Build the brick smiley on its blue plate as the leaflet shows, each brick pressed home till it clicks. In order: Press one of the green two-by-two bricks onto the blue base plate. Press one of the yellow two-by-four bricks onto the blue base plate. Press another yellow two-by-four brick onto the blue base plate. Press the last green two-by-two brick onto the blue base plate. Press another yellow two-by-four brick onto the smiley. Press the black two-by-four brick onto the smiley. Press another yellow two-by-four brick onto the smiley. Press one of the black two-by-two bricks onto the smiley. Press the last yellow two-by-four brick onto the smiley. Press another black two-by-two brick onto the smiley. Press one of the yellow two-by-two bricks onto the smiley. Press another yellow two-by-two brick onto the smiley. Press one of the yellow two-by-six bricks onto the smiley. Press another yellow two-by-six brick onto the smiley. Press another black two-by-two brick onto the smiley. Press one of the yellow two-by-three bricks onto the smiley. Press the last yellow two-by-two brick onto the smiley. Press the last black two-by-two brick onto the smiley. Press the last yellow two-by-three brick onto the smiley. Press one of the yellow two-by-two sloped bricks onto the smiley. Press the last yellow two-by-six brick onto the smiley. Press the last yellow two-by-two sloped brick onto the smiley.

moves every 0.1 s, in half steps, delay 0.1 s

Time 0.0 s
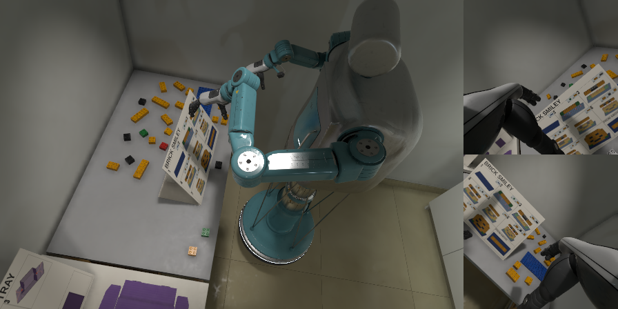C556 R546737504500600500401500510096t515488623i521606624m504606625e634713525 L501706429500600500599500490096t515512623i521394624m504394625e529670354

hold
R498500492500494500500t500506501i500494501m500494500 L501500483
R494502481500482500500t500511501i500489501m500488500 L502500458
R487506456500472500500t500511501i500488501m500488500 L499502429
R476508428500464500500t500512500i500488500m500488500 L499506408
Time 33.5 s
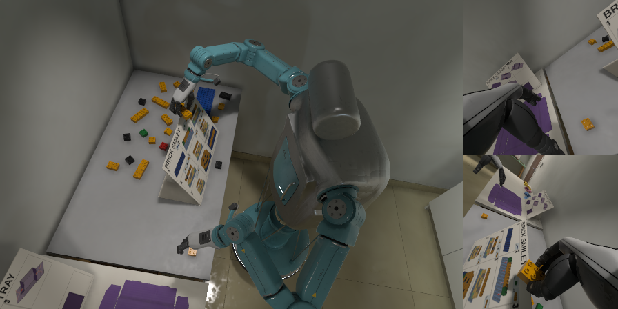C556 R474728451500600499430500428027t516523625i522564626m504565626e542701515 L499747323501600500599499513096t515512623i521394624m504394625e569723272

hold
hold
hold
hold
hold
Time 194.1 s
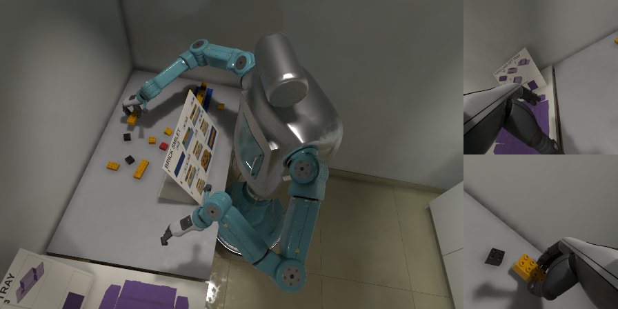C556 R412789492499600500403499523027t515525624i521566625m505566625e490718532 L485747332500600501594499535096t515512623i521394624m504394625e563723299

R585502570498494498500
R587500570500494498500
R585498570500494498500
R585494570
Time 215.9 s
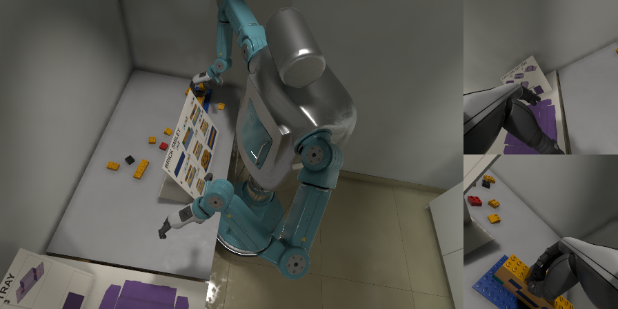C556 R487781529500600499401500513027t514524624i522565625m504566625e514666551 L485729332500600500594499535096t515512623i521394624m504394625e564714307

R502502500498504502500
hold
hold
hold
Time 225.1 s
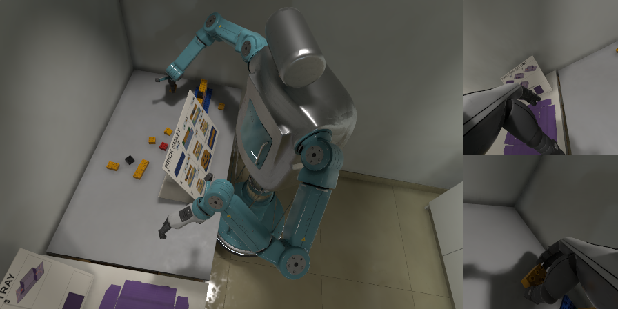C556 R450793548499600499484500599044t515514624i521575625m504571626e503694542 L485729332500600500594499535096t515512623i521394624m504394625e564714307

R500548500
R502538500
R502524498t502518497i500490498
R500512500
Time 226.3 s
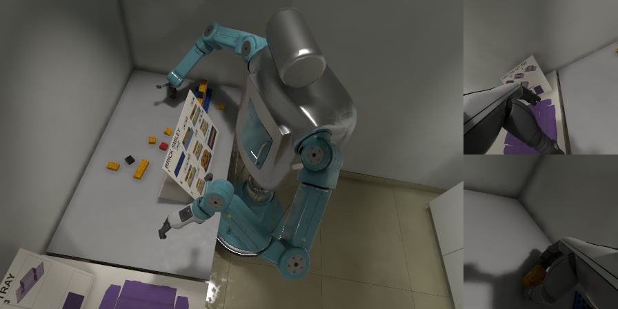C556 R450803548499600500484500599044t515514624i522575625m504571626e502702538 L485729332500600500594499535096t515512623i521394624m504394625e564714307

R500502500t501513499i499492499m500496499
R500504500t500504500i500497500m500498500
R502502500t500499500i500501500m500501500
R500498500t500499500i500501500
R500480500t500499500i500502500m500502500
R498462500500496500500t500498500i500502500m500503500
R498468500502486500500t500495500i500506500m500507500
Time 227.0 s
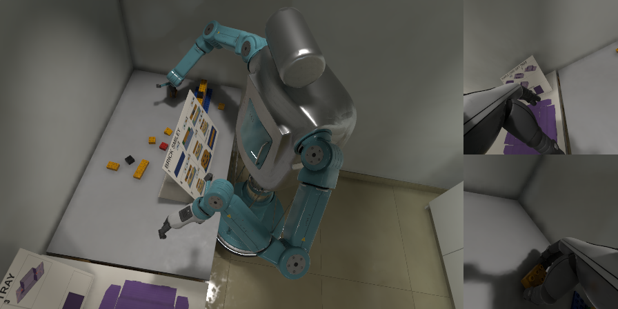C556 R450801548499600499483500599049t515512624i521577626m504573626e503701539 L485730332501600500594499535096t515512623i521394624m504394625e564714307

R498484500500476500500t500494500i500507500m500512500
R500494500500468500500t500497500m500510499
R502494500500464500500t500501500
R502494498500462500500
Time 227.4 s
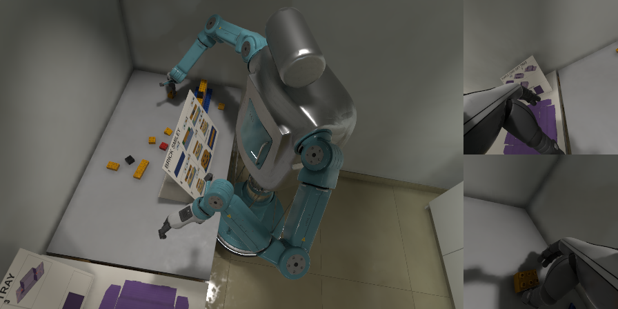C556 R450797548499600500465500594062t515507625i522584626m504584626e504696542 L485729332500600500594499535096t515512623i521394624m504394625e564714307

R500492498500462500500
R500494498500462500500
R500494500500464500500
R500494500500464500500
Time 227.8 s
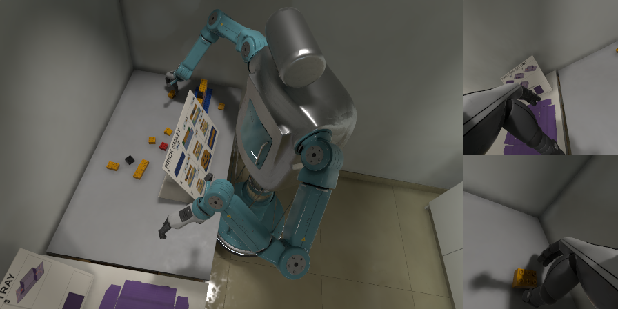C556 R450796548499600500441500580061t515509625i522584626m504585625e507691545 L485729332500600500594499535096t515512623i521394624m504394625e564714307

R500492500500464500500
R500492498500462500500
R502492498500462500500
R502494498500462500500
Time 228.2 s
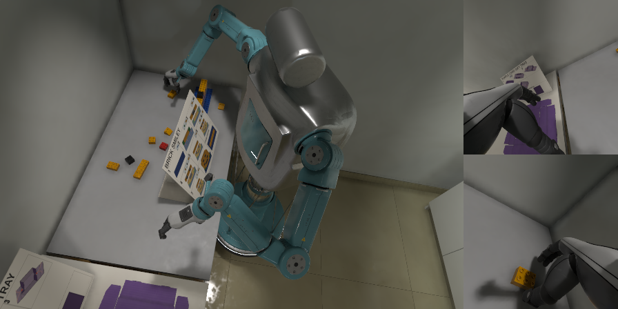C556 R450794548499600500421499561061t515509625i522584626m504585625e508687547 L485729332500600500594499535096t515512623i521394624m504394625e564714307

R500494500500464500500
R500494500500464500500
R500494498500464500500
R502496498500464500500
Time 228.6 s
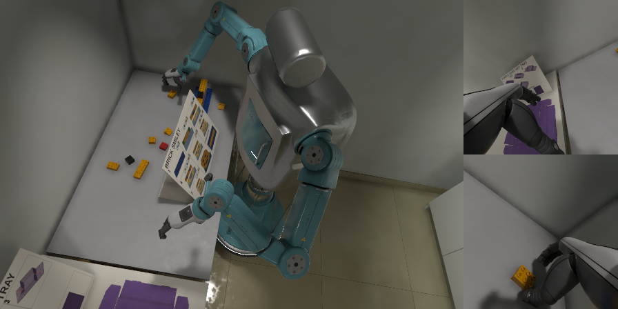C556 R450793547499600500407499538061t515509625i522584626m504585625e509684548 L485729332500600500594499535096t515512623i521394624m504394625e564714307

R500498500500468500500
R500498500500474500500
R500500500500480500500
R500502500
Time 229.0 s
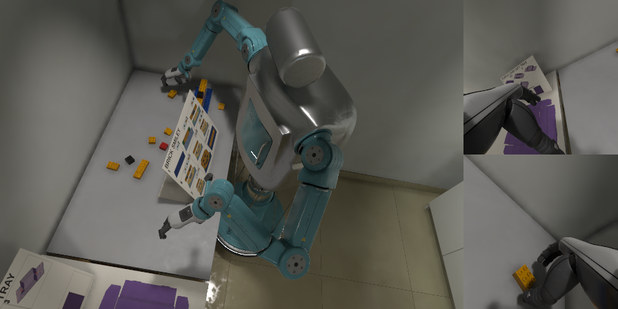C556 R450793547500600500401500517061t515509625i522584626m504585625e510682549 L485729332500600500594499535096t515512623i521394624m504394625e564714307

hold
hold
hold
R496498497500512500500t500505500i500496500m500495500
R494498497500524500500i499498500m500499500
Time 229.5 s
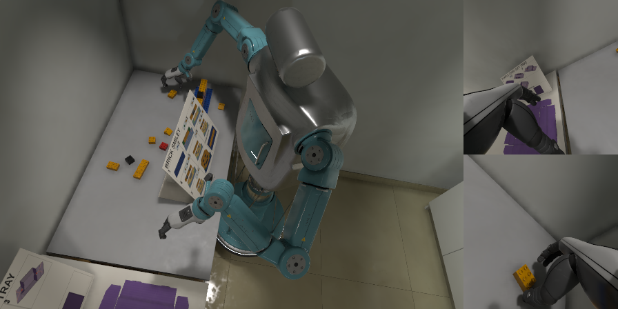C556 R450793547499600500401499514061t515509625i522584626m504585625e510683549 L485729332500600500594499535096t515512623i521394624m504394625e564714307

R494498497500528500500t500502500i500499500m500498500
R494500497500528500500t500502500i500499500m500499500
R496502497500526498500t500507500i500494500m500496500
R496502497500522498500t500501500i500499500m500499500
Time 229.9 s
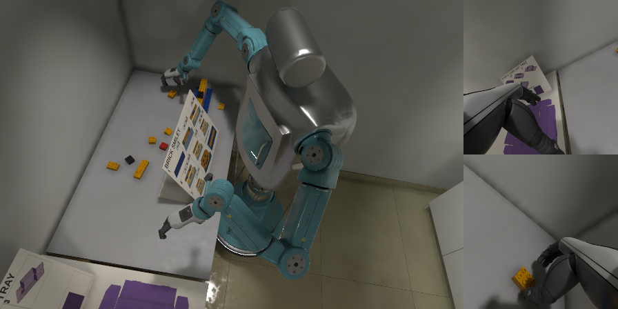C556 R449792547499600500405499532055t515512625i521582626m504583625e509683548 L485729332500600500594499535096t515512623i521394624m504394625e564714307

R498500500500514500500t500506499i500496499m500497499
Rt500497500i500502500m500499500
R500500500i500501500
hold
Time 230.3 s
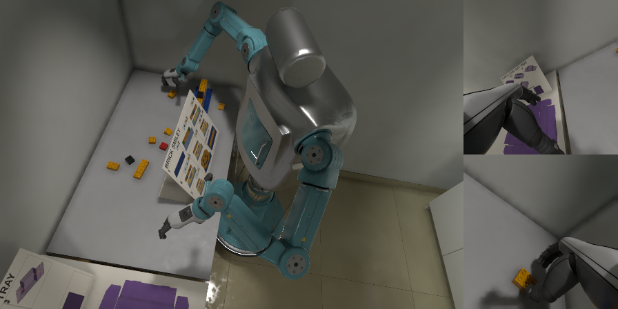C556 R449793546500600500409500542047t516517624i521578625m504580625e509684548 L485729332500600500594499535096t515512623i521394624m504394625e564714307

Rm500501500
R500514500t500505500i500495500m500495500
R500538500498502500500
R500550500i500495500e490542486
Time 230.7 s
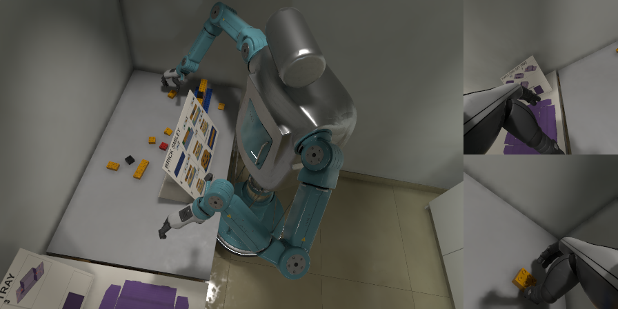C556 R449794546500600500409500542050t515514625i521579625m504579625e509685548 L485729332500600500594499535096t515512623i521394624m504394625e564714307

R500544500t500505500i500495500m500495500e490536486
R498528500t500504500i500495500m500495500
R500516500t500504500i500495500m500495500
R500508500t500505500i500495500m500495500
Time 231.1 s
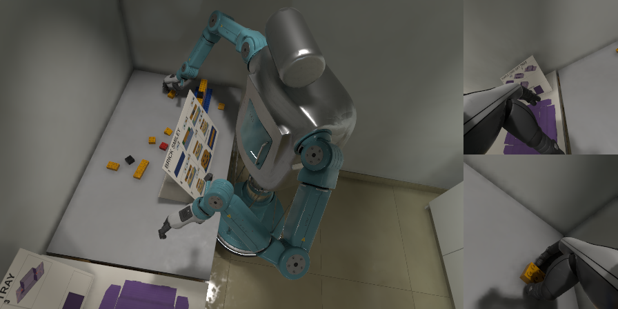C556 R449802546500600499410500543037t516521625i521572626m504572625e507693545 L485729332500600500594499535096t515512623i521394624m504394625e564714307

Rt500505500i500494500m500495500
Rt500505500i500494500m500495500
Rt500503499i500498499m500499500
Rt500509498i500495498m500499499
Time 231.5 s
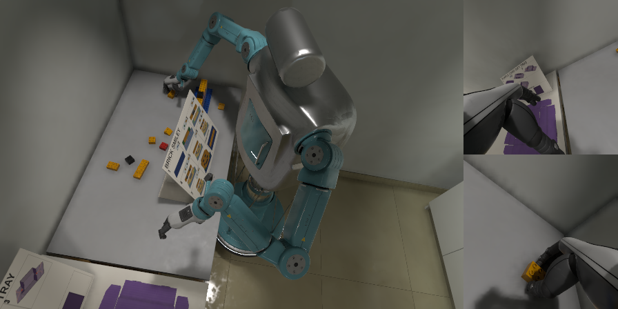C556 R449803546500600499410500543029t516524625i521567626m504567625e507694545 L485729332500600500594499535096t515512623i521394624m504394625e564714307

Rt501516496i499492497m500497498
Rt501517495i499490497m500496498
Rm500495499
Rt501516496
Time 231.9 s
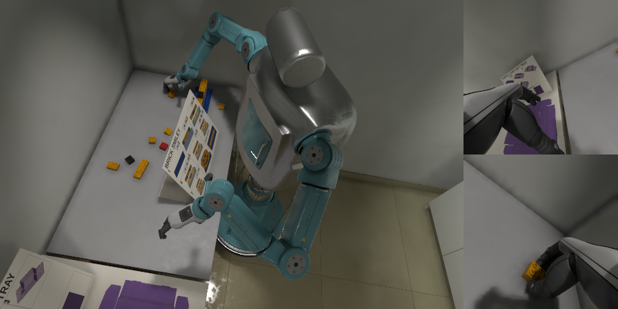C556 R449803546500600500410500543027t515525624i521567625m504568625e507694545 L485729332500600500594499535096t515512623i521394624m504394625e564714307

R500496500t501515496i500489497
R500472500m500494498
R500446498500498500500
R514436488500492500500
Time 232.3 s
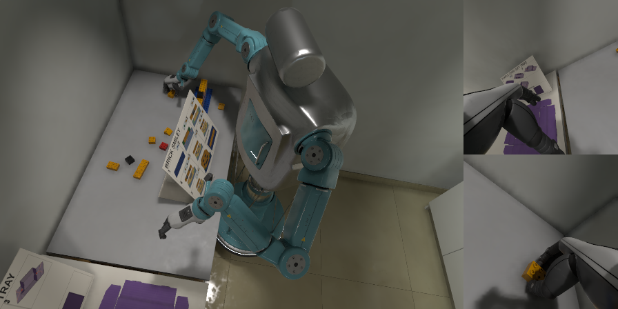C556 R449801546500600500410500543027t515526624i521567625m504568625e508692545 L485730332500600500594499535096t515512623i521394624m504394625e564714307

R533438475500488500500
R552440460500484500500
R565444451500482500500
R574450446500482500500
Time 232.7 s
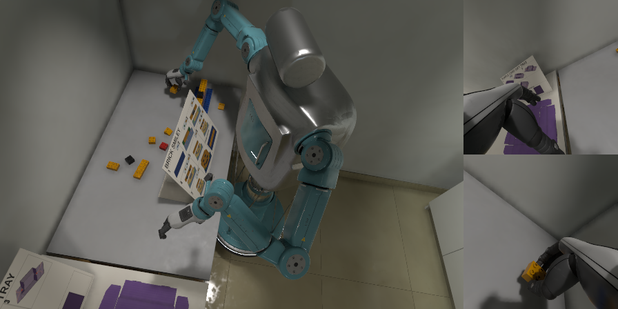C556 R455788541500600500407500536027t515526624i521567625m504567625e510677549 L485729332500600500594499535096t515512623i521394624m504394625e564714307

R577454444500482500500
R577458442498482500500
R577462442498482500500
R574470446500482498500
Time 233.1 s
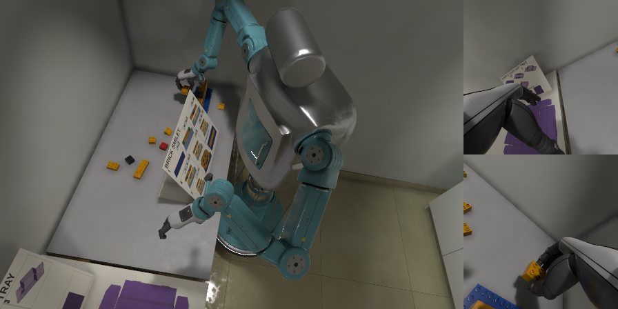C556 R470777530499600500403499523027t515526624i521567625m504567625e513665550 L485729332500600500594499535096t515512623i521394624m504394625e564714307

R567480451500484498500
R551500464500486500500
R532514477500488500500
R516514489
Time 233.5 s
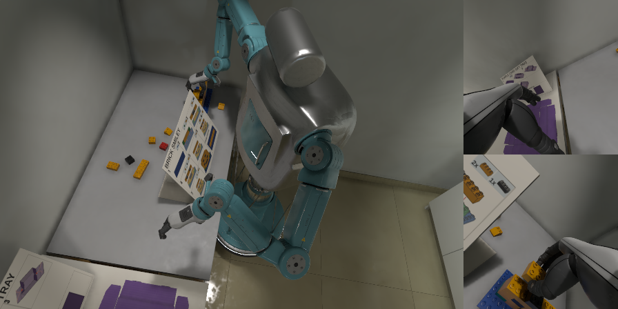C556 R484773520499600501401499512027t515526624i521567625m504567625e514662550 L485729332500600500594499535096t515512623i521394624m504394625e564714307

R507506495
hold
hold
hold
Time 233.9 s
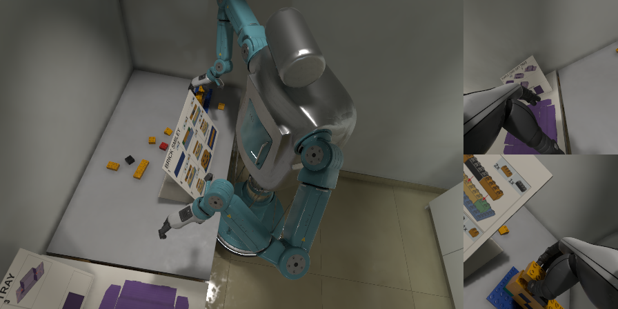C556 R487775518499600501400499509027t515526624i521567625m504567625e514664550 L485729332500600500594499535096t515512623i521394624m504394625e564714307

R500516502498502500500
R499530504498504500500
R500530502
R500520502
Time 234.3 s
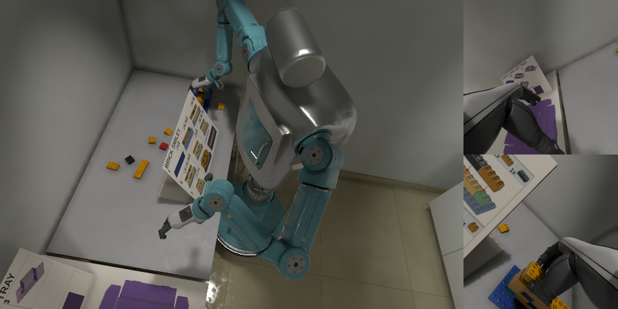C556 R487779518500600500401500511027t515526624i521567625m504567625e514667551 L485729332500600500594499535096t515512623i521394624m504394625e564714307

R502510502
R501506504
hold
hold
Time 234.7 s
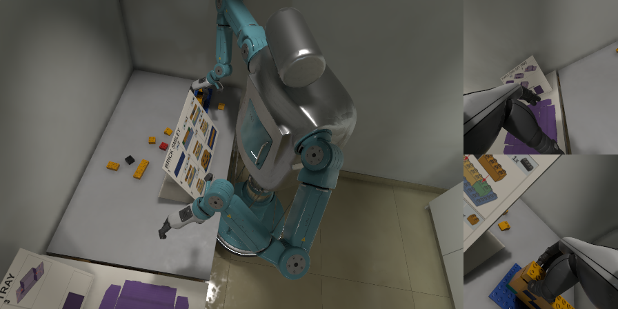C556 R487781519499600500401499511027t515526624i521567625m504567625e513670551 L485729332500600500594499535096t515512623i521394624m504394625e564714307

hold
R500504500
R500508500500502502500
R500508500
R500508500
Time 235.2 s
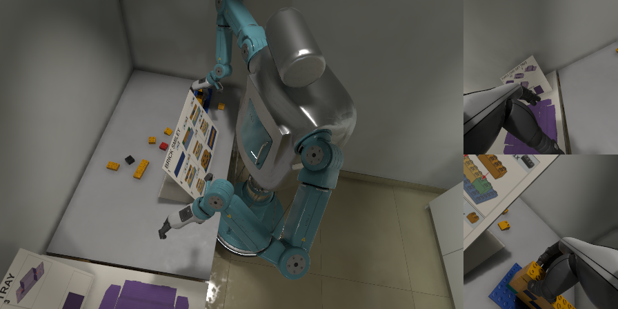C556 R487782519499600500401499511027t515526624i521567625m504567625e513671551 L485729332500600500594499535096t515512623i521394624m504394625e564714307

hold
hold
R502518498t501519495i499488497m501493498
R504526499t503529490i499481494m501490496
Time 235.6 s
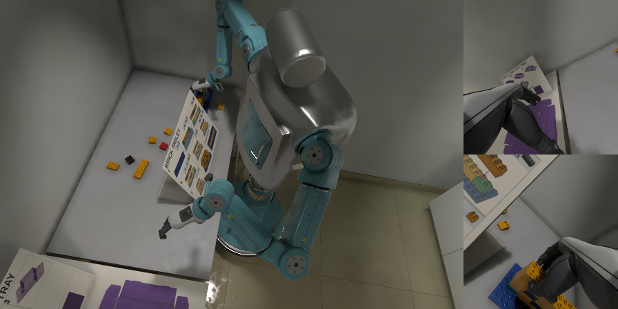C556 R487782519498600500401498512027t515525624i521566625m504567625e513671551 L485729332500600500594499535096t515512623i521394624m504394625e564714307

R506524499t503532489i499480493m501489496
Ri500479493
Rt503532488m500490497
hold
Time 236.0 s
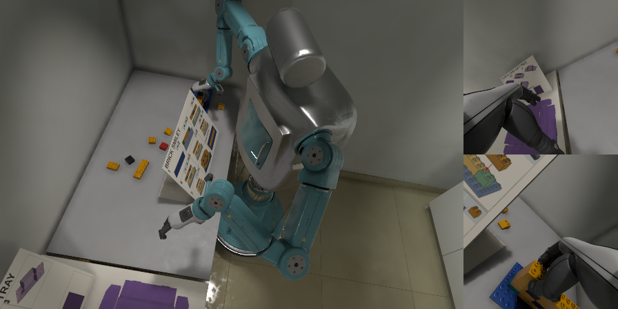C556 R487784519498600500401498512026t515526624i522566625m505567625e513673550 L485730332500600501594499535096t515512623i521394624m504394625e564714307

hold
R502504500t501516495i499489497m500495498
R498494500t500499500i500499500m500499500
R498492500500498498500i500501500m500501500
R498488500t500499500i500502500
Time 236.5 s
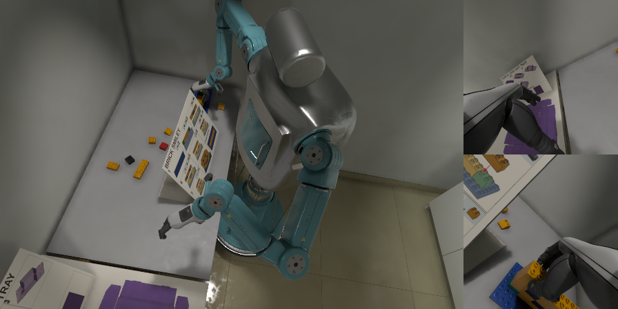C556 R486783519499600500401499512028t515524624i522567625m504568625e513673551 L484730332501600500594499535096t515512623i521394624m504394625e564714307

R498474498500500502500t500499500i500502500m500502500
R496460497t500498500i500502500m500503500
R485458491500494502500t500492500i500508500m500508500
R471464479500484500500t500490500i500511500m500510500
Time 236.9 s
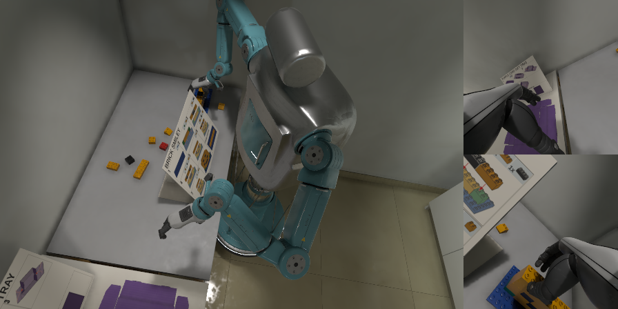C556 R486777519498600500401498511033t515522624i522570625m504570625e513668551 L485729332500600500594499535096t515512623i521394624m504394625e564714307

R448470462500478500500t500492500m500508500
R430474447500476500500i499505500
R422474438500476500500m500502500
R421474431500476500500
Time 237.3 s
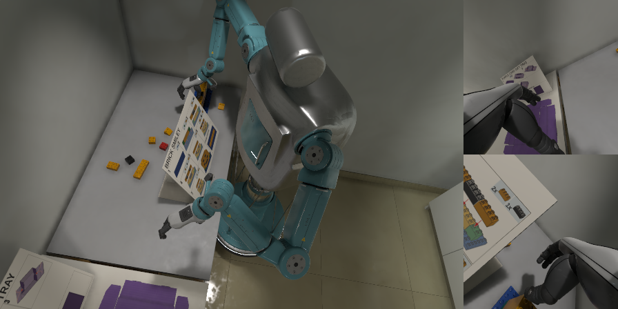C556 R474771510498600499400498495052t515513624i521580625m504580625e513664550 L485729332500600500594499535096t515512623i521394624m504394625e564714307

R421472429500474500500
R423470428500470500500
R428468426500466500500
R434470425500464500500
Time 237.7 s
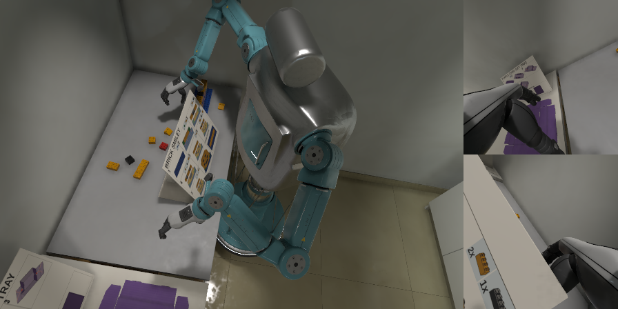C556 R458765495499600499403499475052t515513624i521580625m504580625e511669549 L485729332500600500594499535096t515512623i521394624m504394625e564714307

R445472432500464500500
R456474439500462500500
R467480447500462500500
R474486453500462500500
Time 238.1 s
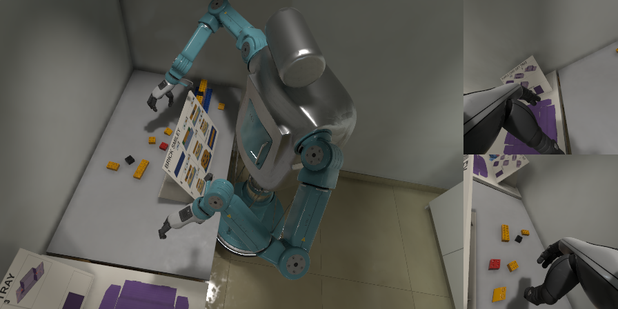C556 R447759481499600499413499451053t515513624i521580625m504580625e507679548 L485729332500600500594499535096t515512623i521394624m504394625e564714307

R480494462500462500500
R483500467500460500500
R489506472500460500500e479520482
R490512476500462500500
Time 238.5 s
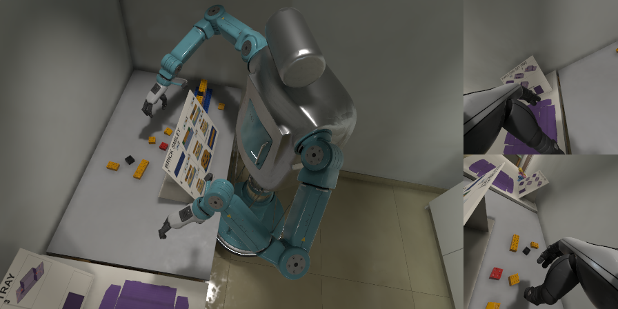C556 R443758473500600499430499428053t515513624i521580625m504580625e503687544 L485729332500600500594499535096t515512623i521394624m504394625e564714307

R491518482500462502500
R493528484500462500500
R490532486502462500500
R490538488502462500500
